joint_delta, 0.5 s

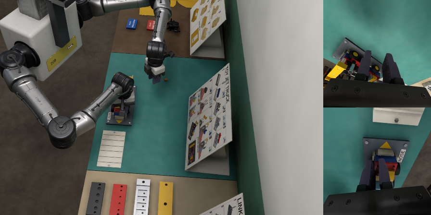R joints 80 26 -85 111 82 -94 134, 449 -48 889, 0 0 -100, -76 -65 0, 11. L joints 103 36 -104 107 98 -81 -51, 500 140 950, 1 0 -100, 86 -50 1, 26. Torso joints 247. Base. Camera 1046 -914 2194, -27 57 -78, 88 48 5

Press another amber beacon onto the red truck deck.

R498499497500495501499489 B500500500
